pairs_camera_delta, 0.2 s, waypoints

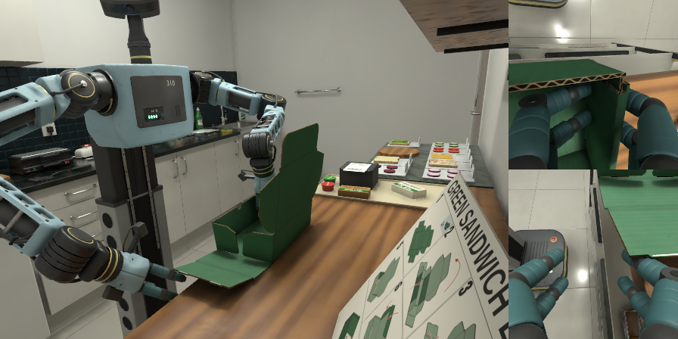R -190 239 661, 50 47 73, 81 4 -58, 59, tips 19 -38 131, 19 38 131, -19 37 131, -19 -38 131. L 60 118 942, 23 83 51, 46 -56 69, 3, tips 18 11 128, 19 -8 126, -19 -8 126, -19 11 129. Base. Camera 1247, -6 -97 -25

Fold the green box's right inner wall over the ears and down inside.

R: position x=+10 y=-39 z=-10 rotation rx=-9.5 ry=-9.5 rz=-13.3 grip=+1 thumb thumb_x=+0 thumb_y=+0 thumb_z=+0 index index_x=+0 index_y=+0 index_z=+0 middle middle_x=+0 middle_y=+1 middle_z=+0 ring ring_x=+0 ring_y=+0 ring_z=+0 | L: position x=+0 y=+2 z=+0 rotation rx=+0.3 ry=+0.1 rz=+0.0 grip=-3 thumb thumb_x=+0 thumb_y=-23 thumb_z=-14 index index_x=+0 index_y=+24 index_z=-14 middle middle_x=+0 middle_y=+24 middle_z=-13 ring ring_x=+0 ring_y=-36 ring_z=-29 | base forward=+0 left=+0 turn_left=+0.0
